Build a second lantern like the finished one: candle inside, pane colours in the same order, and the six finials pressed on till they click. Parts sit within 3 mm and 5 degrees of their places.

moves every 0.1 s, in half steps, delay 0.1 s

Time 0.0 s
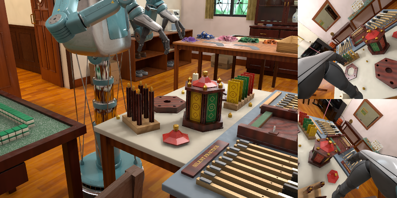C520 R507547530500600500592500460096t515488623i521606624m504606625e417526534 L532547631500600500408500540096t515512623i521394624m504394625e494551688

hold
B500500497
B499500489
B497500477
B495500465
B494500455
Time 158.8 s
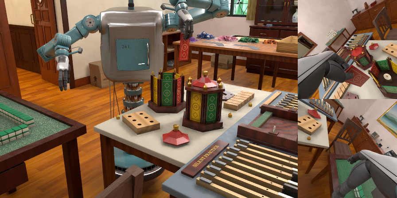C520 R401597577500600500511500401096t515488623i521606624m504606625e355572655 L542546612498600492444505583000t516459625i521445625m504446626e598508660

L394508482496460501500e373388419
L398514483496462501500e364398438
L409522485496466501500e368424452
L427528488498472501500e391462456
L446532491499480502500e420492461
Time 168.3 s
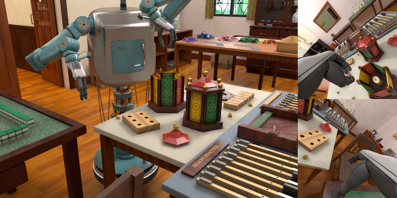C520 R433597541500600500546500411096t515488623i521606624m504606625e362572597 L527555605503600500405503532018t515470625i521437625m504437625e558488653

B515476556
B512481545
B509487532
B504493517
hold
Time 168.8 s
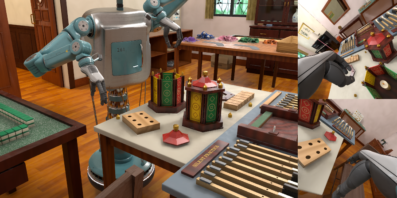C520 R450597529500600500559501419096t515488623i521606624m504606625e371572574 L533555607503600501402503517018t515470625i521437625m504437625e556488659

hold
hold
hold
hold
hold
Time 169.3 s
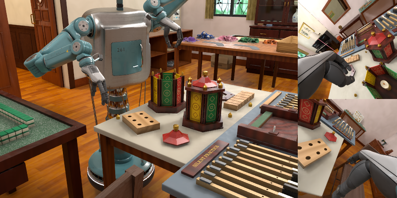C520 R449597529500600500559500419096t515488623i521606624m504606625e371572575 L532555607503600501402503517018t515470625i521437625m504437625e556488659

L500502500
R500512500e499508498 L502510499e512526491
R500528500e499522496 L501526498e526558481
R502544499e498536494 L501544498e532582473
R501554498e497542495 L501556498e532590471
R500560500e495544495 L502560499e529592470
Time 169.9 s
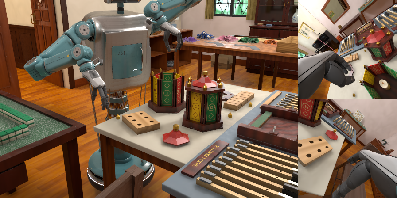C520 R450606529500600500559500419096t515488623i521606624m504606625e370579574 L533564607503600501402503517018t515470625i521437625m504437625e562503654

R500554500e497540495 L500554500e524584473
R500544500e496536493 L500544500e519574477
R500536500500500500500e496534491 L498538501e515564479
R498528501e495530489 L499530502e511548485
Re496516493 L499514502
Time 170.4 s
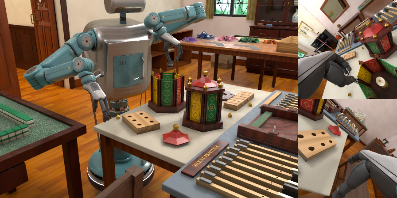C520 R450617529499600500559500419096t515488623i521606624m504606625e369588572 L533575607503600501402503517018t515470625i521437625m504437625e567521649

hold
R501498502
hold
hold
hold
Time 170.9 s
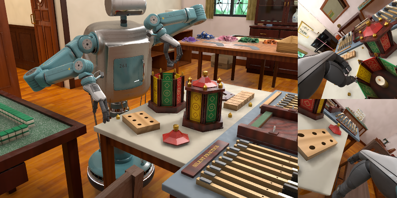C520 R450617529499600500559501419096t515488623i521606624m504606625e369589572 L532575607503600501402503517018t515470625i521437625m504437625e567522648

Li500499501
Lt500507501i499490502m500506496
L500500500t500522502i498475502m501517480
Lt500535500i495464499m502519464
Lt501536497i495467496m501513461
Li498480496m501502472
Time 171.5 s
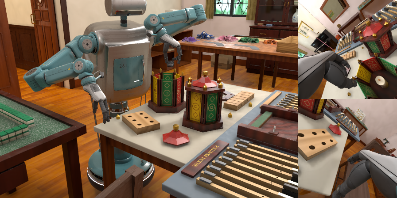C520 R450617529499600500559501419096t515488623i521606624m504606625e369589572 L532575607503600501402503517048t515494626i518408627m505456598e567522648

Li498492497m501500484
Lt500504499
Li499499500m500500496
Lm500500498
hold
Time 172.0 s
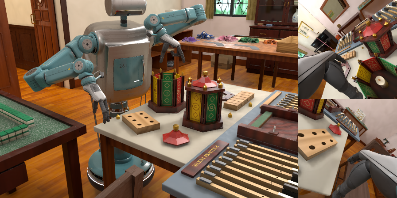C520 R450617529499600500559501419096t515488623i521606624m504606625e369589572 L532575607503600501402503517072t515512623i515394623m506456575e567522648

hold
hold
L507502502500504500500t500489502i500505502
L518504504500508500500t500484501i500511502e514494523
L535506507500516500500t500484498i500511501e526490545
L550508510500526500500t500489494i500512499e542508559
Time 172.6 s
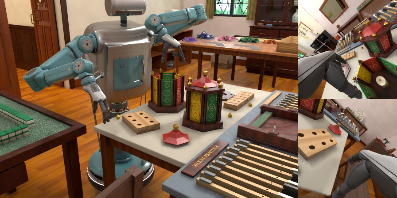C520 R450617529500600500559501419096t515488623i521606624m504606625e369589572 L536576608503600501403503523053t515498624i516404626m506457574e570521653

L564512514500532500500t500490487i500511492e559532574
L573516518501536502500t501490485i500513485e563544591
L575518520501538502500t501492493i500508492e558546605
L576518521500540500500t499497500i500505496m500500498e548548612
L574520522500540500500t500499497i500501496m500499500e536550613
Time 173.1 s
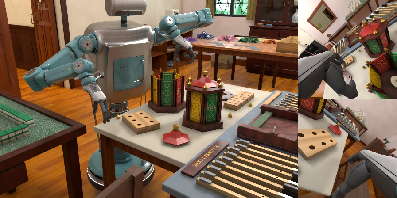C520 R450617529500600500559501419096t515488623i521606624m504606625e369589572 L552580612502600500413502550032t516485610i516420614m506457574e584531677

L573520524500540500500t499501498i500499499m500500501
L572524529500538500500t500498498i500501500m500500499
L570526531500538500500t500501499i500500497m500501500
L568528532500540500500t500499500i500503497m500500499
L567530534500540500500t500497499i500504497m500500497
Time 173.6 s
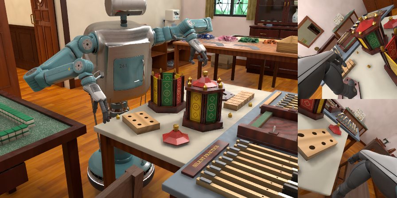C520 R450617529500600500559501419096t515488623i521606624m504606625e369589572 L571586619502600499436502577030t516484609i516422611m506457573e587545706

L564534539500540500500t500501500i500499500m500500501
L561538544500540500500t500499499i500501500m500500501
L558542547500540500500t500501499i500498498
L555544552502538499500i500500499
L552550557502538499500t500497499i500503499m500500497
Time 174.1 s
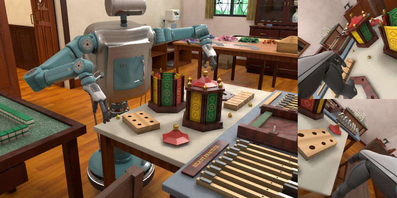C520 R450617529500600500559501419096t515488623i521606624m504606625e369589572 L587595629501600499467501594029t516483608i516423609m506456574e580554727

L549556562502540499500t500501500i500499500m500500501
L547564562500540500500t500499500i500501499m500500501
L545570561500538500500t500502500i500498499
L541576555502534499500
L535578549502530499500
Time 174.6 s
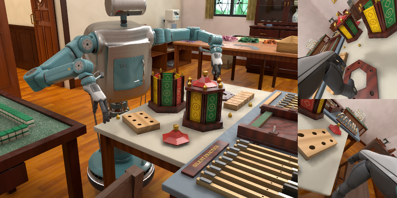C520 R450617529500600500559501419096t515488623i521606624m504606625e369589572 L599611645500600499500501600029t516483608i516423608m506456574e575557735

L526574535501522498500
L516566523499516498500
L507548513
L504528507502504499500
L501512502
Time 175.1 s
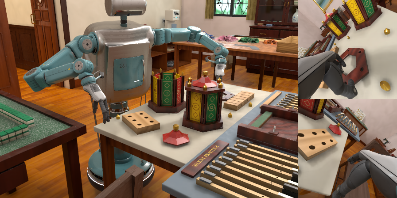C520 R450617529499600500559501419096t515488623i521606624m504606625e369589572 L604628652500600500515500599030t516484607i516422608m506456574e576558734

hold
hold
L500500500
hold
L500506500
L499516498
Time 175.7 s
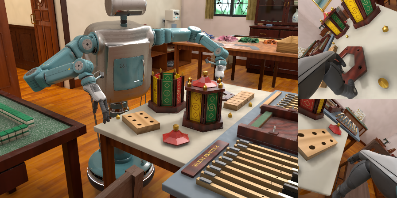C520 R450617529499600500559501419096t515488623i521606624m504606625e369589572 L604629652500600500515500599030t516484607i516422608m506456574e576558733

L499526498
L500532500
L500528500
L500520500
L500510500
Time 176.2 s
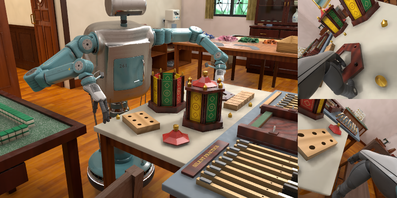C520 R450617529499600500559501419096t515488623i521606624m504606625e369589572 L604635652500600500515500599030t516484607i516422608m506456574e578558731

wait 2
Lt500498499i500503500
Lt501496499i501505500
hold
Lt501495500i501505501
Li500505500
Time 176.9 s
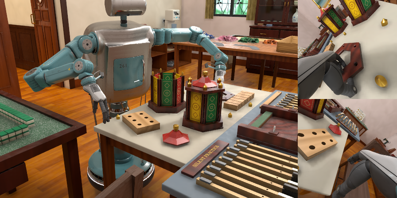C520 R450617529499600500559501419096t515488623i521606624m504606625e369589572 L604636652500600500515500599024t516481606i517427607m506456574e578559731

L500502500500500500500t500501500
Lt500500499i500501500
Lt500495499i501505499m500500498
L501502502t500490498i501508497m500500497
Lt501489498i502510497
Lt501488497i502511496m500500497
Lm500500497
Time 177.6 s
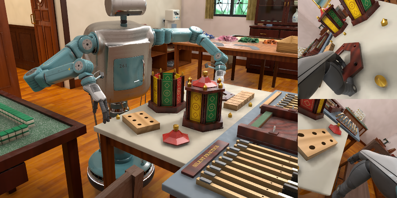C520 R450617529499600500559501419096t515488623i521606624m504606625e369589572 L604636652500600500515500599021t516479606i517430607m506456571e578559731

Lm500500497
Li501512496m500500497
Lm500500497
hold
L500496500i502512496m500500497
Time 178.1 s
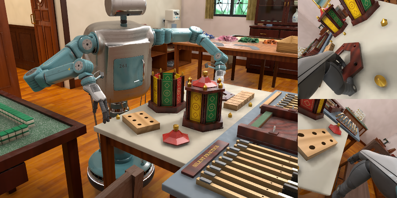C520 R450617529500600500559501419096t515488623i521606624m504606625e369589572 L604636652500600500515500599021t516478606i517429607m506456566e578559731

L500488500
L499468498
L497444497498502501500m500499498
L492424494498504501500
L487408489500506500500
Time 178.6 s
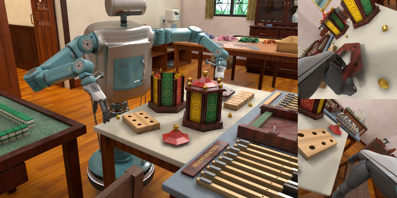C520 R450617529499600500559501419096t515488623i521606624m504606625e369589572 L604626652500600500517500599021t516478607i517429608m506455563e576558734

L479400483500508500500
L471402477500512500500
L461408469500516500500
L453414461498522501500
L443422457499524502500
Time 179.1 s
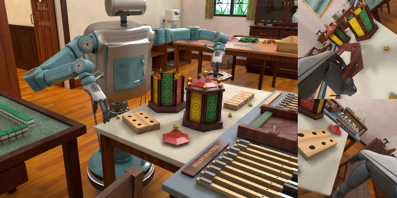C520 R450617529499600500559501419096t515488623i521606624m504606625e369589572 L595601645501600500529499596021t516478607i517429608m506455563e577556732

L438428452501528502500
L432436447500530500500
L427444443498530501500
Re500500500 L425450441499532502500e527474437
L422456440499534502500
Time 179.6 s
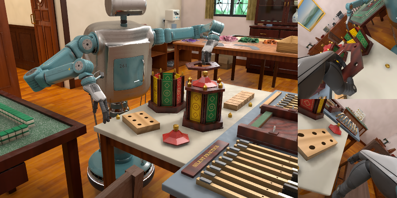C520 R450617529499600500559501419096t515488623i521606624m504606625e369589572 L577585631500600500553500585021t516478607i517429608m506455563e584551719

L422464438500534500500
L419472436500534500500
L417478437499536502500
L417486435499536502500e509476407
L419496436498534501500e502478406
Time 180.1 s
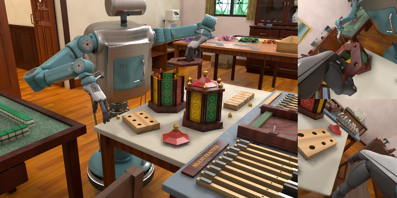C520 R450617529499600500559501419096t515488623i521606624m504606625e369589572 L556578615500600501577499564021t516478607i517429608m506455563e589545696

L424506439498532501500e498486412
L435516451499528502500
L449524462499522502500
L467524476498514501500
L482518486498508501500
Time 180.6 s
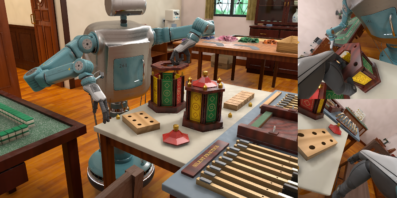C520 R450618529499600500559501419096t515488623i521606624m504606625e369589572 L541583603500600500589499545021t516478607i517429608m506455563e587544677

L493510496
L499504498
L500502500
hold
hold
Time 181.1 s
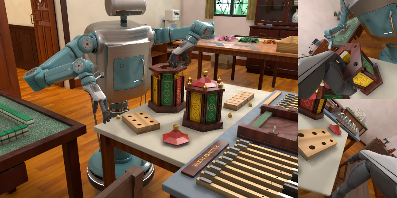C520 R450617529499600500559501419096t515488623i521606624m504606625e369589572 L540584602500600500590500544021t516478607i517429608m506455563e587545676

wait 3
L500504500501500502500
L500510500
L500518500502500501500
L500522500502500501500
L500526500
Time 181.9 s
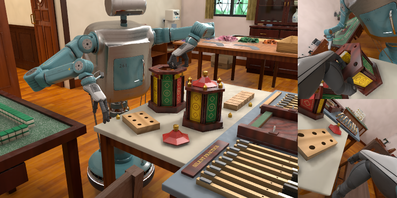C520 R450617529499600500559501419096t515488623i521606624m504606625e369589572 L540587602500600501590500544021t516478607i517429608m506455563e588546676

L500528500
L500522500
L500516500
L500508500
hold
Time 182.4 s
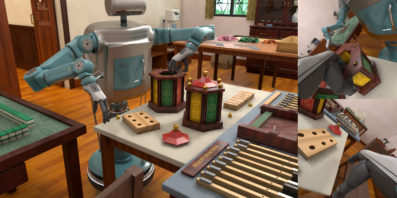C520 R450617529499600500559501419096t515488623i521606624m504606625e369589572 L540593602499600501590500544021t516478607i517430608m506455563e588549676

L500500500
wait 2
Lt501494499i501506498
Lt500501500i500501500
Li500499500
L500502500t500502500i500498500
Lt500502500i500498500
Lt498503500i500497500
Lt499506501i499494499m500501504
Lt500503500m500502507
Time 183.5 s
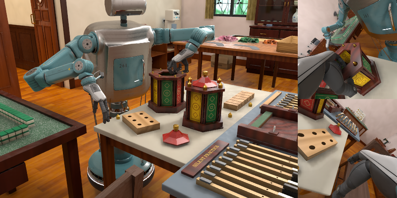C520 R450617529499600500559501419096t515488623i521606624m504606625e369589572 L540593602499600501590500544026t516482607i517426608m506455563e588549676

Li499497500m500501509
hold
Lm500499504
Lm500500502
Lm500500502
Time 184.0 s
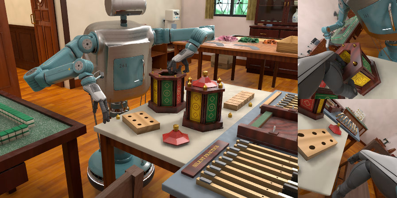C520 R450617529499600500559501419096t515488623i521606624m504606625e369589572 L540593602499600501590500544030t516484607i516422608m506457574e588549676

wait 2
L500486500e500490500
L500472500e498478499
L500458500
L500448500
L500456500
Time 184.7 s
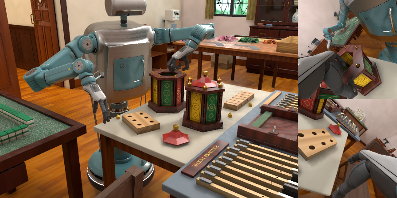C520 R450617529500600500559500419096t515488623i521606624m504606625e369589572 L540587602499600501590500544030t516484607i516422608m506457574e587545676

L500470500
L500484500
hold
hold
hold
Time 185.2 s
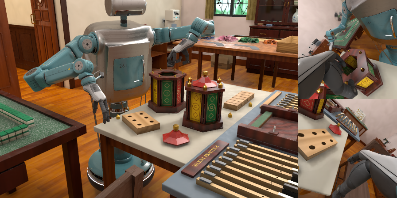C520 R450617529499600500559501419096t515488623i521606624m504606625e369589572 L540581602499600501590500544030t516484607i516422608m506457574e587543675

Lt500500501i500499502m500500501
Lt501504508i501493510m499499512
Lt501513515i502483516m499486534
Lt500522515i505477514m499456548
Lt498523508i507481506m501442538
Lt501516502i504493501m501452518
Lt499507499i504498499m501472502
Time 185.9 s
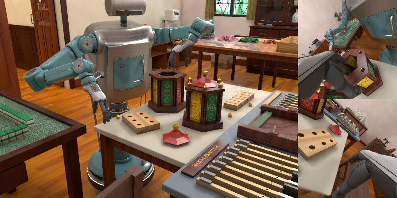C520 R450617529499600500559501419096t515488623i521606624m504606625e369589572 L540581602499600501590500544089t516507624i521396625m505411625e587543675

Lt499503499i502497499
Lt498501500
Lt499501500
hold
hold
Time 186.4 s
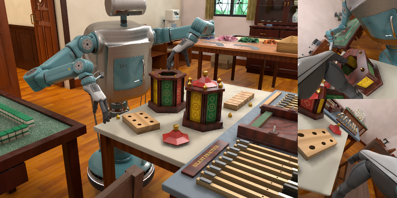C520 R450617529499600500559501419096t515488623i521606624m504606625e369589572 L540581602499600501590500544096t515513623i524397625m506394625e587543675

Lt500499500i501500500m500501500
L504496507500496500500t500494501i500506500m500507500
L512492515500492500500t500489501i500511500m500512500
L525488531500484500500t500485501i500510500m500513500
L535488547500478500500t500486500i500510499m500512500
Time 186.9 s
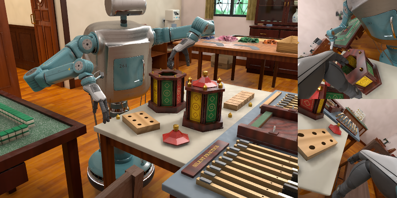C520 R450618529500600500559501419096t515488623i521606624m504606625e369589572 L543580607499600501586500551078t515500624i524407625m506406625e588543680

L545490561500470500500t500487500i500512500m500512500
L553494569500464500500t500487500i500512500m500512500
L557502574500462500500t500488500i500512500m500512500e494512611
L557510576500462500500t500495500i500505500m501505500e484516614
L557516576500460500500t500497500i500505500m501505500
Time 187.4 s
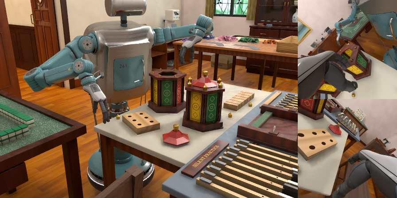C520 R450618529500600500559501419096t515488623i521606624m504606625e369589572 L556580623499600500568501573047t515484624i524423625m506421625e587547707

L558522578502460499500t500502500i501500500m501500500
L558530578502462499500t500496500i500503500m500503500
L559536576502462499500t500499500i500501500
L559544574501462498500t500496500i499503500
L557548576501462498500t501488498i499506499m499506499
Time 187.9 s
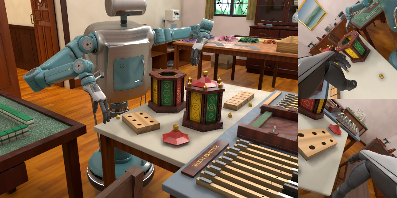C520 R450617529500600500559501419096t515488623i521606624m504606625e369589572 L571588643499600500538500593043t515483624i524425625m507424625e577555733

L557554574499462498500t500497500i500502500m500502500
L555560575500462500500t500502500i500498500m500499500e435526569
L554566571500462500500m500497501e437524558
L553572567502464499500e442518548
L544578559501470498500e450510538
